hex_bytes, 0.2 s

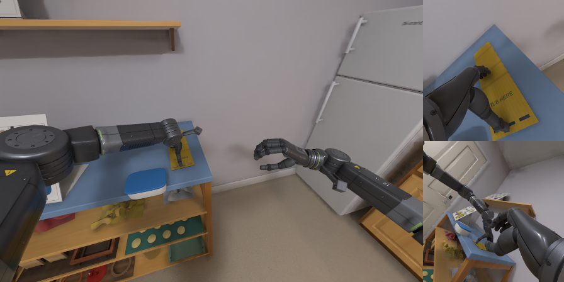R 159 337 368, -86 50 11, -49 -87 6, 35, tips 15 22 124, 20 72 125, 4 71 125, -13 72 121, -27 74 109. L -161 457 550, 0 100 1, 29 1 -96, 96, tips 16 25 116, 21 -118 117, 4 -120 118, -12 -119 115, -28 -115 94. Base. Head 5 28. Camera 1326, -1 57 82, 100 1 0

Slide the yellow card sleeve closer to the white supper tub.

7FC802807800800800A408008008008008008008008008008008008008008008007F68086F68008008000007F680F7F88017F37F47FE7F47FA8007F47F48007F47F4800800800800800
